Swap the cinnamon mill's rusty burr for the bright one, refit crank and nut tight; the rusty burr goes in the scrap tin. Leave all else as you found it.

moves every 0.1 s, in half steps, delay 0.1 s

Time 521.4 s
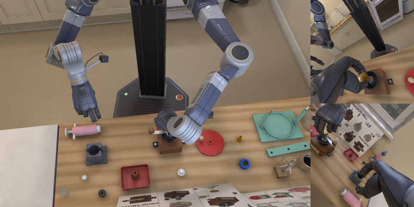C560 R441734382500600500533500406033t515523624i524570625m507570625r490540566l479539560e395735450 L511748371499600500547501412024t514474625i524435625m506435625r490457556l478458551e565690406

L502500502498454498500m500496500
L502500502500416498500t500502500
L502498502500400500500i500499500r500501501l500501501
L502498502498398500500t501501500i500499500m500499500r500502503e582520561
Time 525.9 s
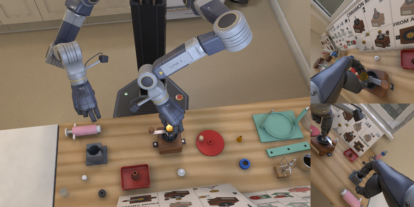C560 R441734382500600500533500406033t515523624i524570625m507570625r490540566l479539560e395735450 L511748372501600501438500579020t516471624i524436625m506436625r490460559l479461553e562656408

L502498502500600502500r499499498l500499499e593504543
L500498502500598502500e600526550
L500498502500592502500e594542552
L500498502500580502500m500507497r500498499l500499499e575538546
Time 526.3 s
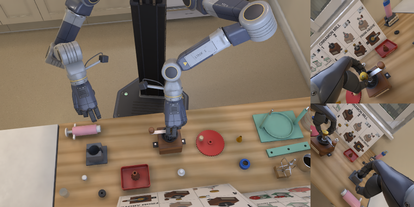C560 R441734382500600500533500406033t515523624i524570625m507570625r490540566l479539560e395735450 L511748372501600501510499600020t515470624i524435625m506435625r490459557l479460552e582660419

L500500502500568502500e553530536
L500500502500560504500e538524529
L500498502500556504500
L500498502500552502500
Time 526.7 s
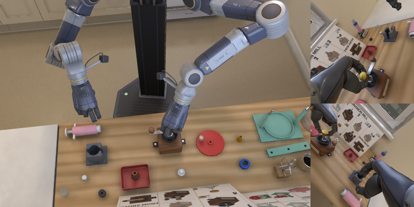C560 R441734382500600500533500406033t515523624i524570625m507570625r490540566l479539560e395735450 L511748372501600500558500581020t515470624i524435625m506435625r490457556l478459551e591663425

L500498500500550500500e519540510
L500498500502548500500
L500498500502550502500
L498500502500562502500
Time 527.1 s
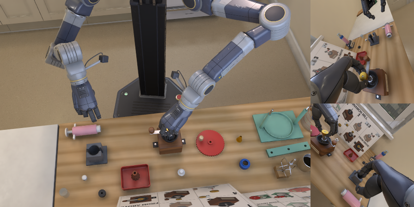C560 R441734382500600500533500406033t515523624i524570625m507570625r490540566l479539560e395735450 L511748372501600500584499554020t515470624i524435625m506435625r490457556l478459551e594674427

L498498502500572500500e485570483
L498498502500582500500
L498500502498592500500e451536454
L498500504498598500500
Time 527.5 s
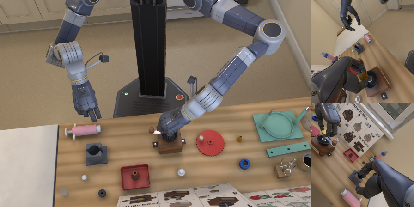C560 R442734382500600500533500406033t515523624i524570625m507570625r490540566l479539560e395735450 L511748371500600501600500499020t515470624i524435625m506435625r490457556l478459551e589687421

L498498504500602500500e419508435
L500500504500602498500
L500500504498602498500e404488442
L498498504500586498500
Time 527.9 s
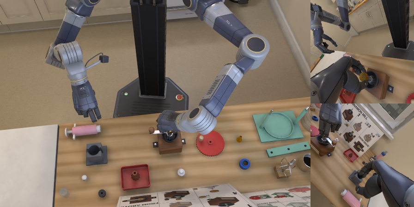C560 R441734381500600500533500406033t515523624i524570625m507570625r490540566l479539560e395735450 L511748371499600500571501430020t514471624i524436625m506435625r490457556l478459551e571687409

L500498504500546498500
L500498504498514498500
hold
hold
